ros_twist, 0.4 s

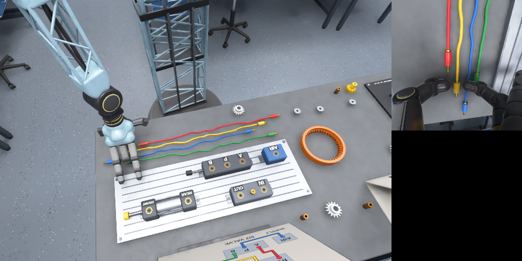R 468 -381 9, 15 -3 -99, 98 -15 15, 23, tips 0 -24 158, 30 125 157, 0 22 160, -30 125 157. Base. Camera 906 -273 781, -48 18 -86, 37 93 -2

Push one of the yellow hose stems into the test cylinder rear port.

twist: {linear: {x: -0.001, y: -0.007, z: -0.012}, angular: {x: 0.00, y: 0.00, z: 0.00}}
gripper: {position: 0.023}
thumb: {thumb_x: 0.000, thumb_y: 0.000, thumb_z: 0.000}
index: {index_x: 0.000, index_y: 0.000, index_z: 0.000}
middle: {middle_x: 0.000, middle_y: 0.000, middle_z: 0.000}
ring: {ring_x: 0.000, ring_y: 0.000, ring_z: 0.000}
cmd_vel: {linear: {x: 0.000, y: 0.000}, angular: {z: 0.000}}
